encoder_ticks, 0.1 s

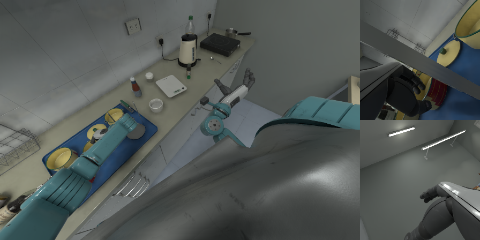R joints -22 14 -4 135 88 79 -34, 310 -436 1202, 81 -58 6, -55 -74 39, 96, tips 15 -12 123, 21 106 124, 4 106 125. L joints 50 -5 -73 48 -3 -106 101, 501 145 917, -6 40 -91, -58 -76 -30, 26, tips 15 -26 124, 21 -67 126, 4 -67 125. Torso joints 453. Base. Head -34 56. Camera 87 -40 1497, 47 -31 -83, -56 -83 0
1799,2205,1998,3582,3045,2951,1665,96,15,-12,123,21,106,124,4,106,125,2615,1995,1220,2590,2014,844,3192,26,15,-26,124,21,-67,126,4,-67,125,453,0,0,2048,1661,2683

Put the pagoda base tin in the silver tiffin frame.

1798,2205,1998,3582,3044,2952,1667,96,15,-12,123,21,106,124,4,106,125,2625,1975,1171,2521,2061,891,3227,26,15,-26,125,21,-67,126,4,-68,125,453,0,0,2048,1661,2683
